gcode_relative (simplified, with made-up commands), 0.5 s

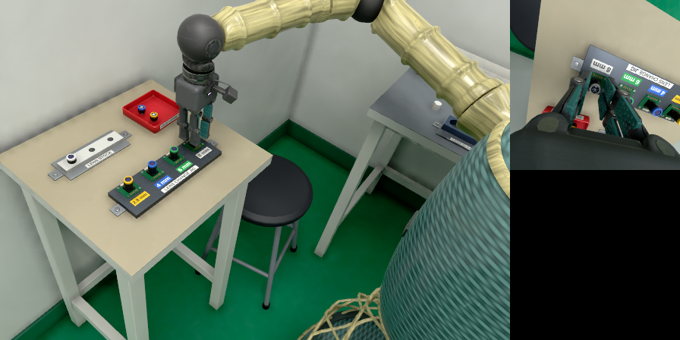R 690 75 856, 0 0 -100, -10 100 0, 24. Base. Camera 230 625 1480, 33 -63 -71, -80 -59 15

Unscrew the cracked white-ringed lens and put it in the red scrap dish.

G91 G1 X0.2 Y-0.4 Z0.2 A-0.1 B0.0 C-56.7 S24.5
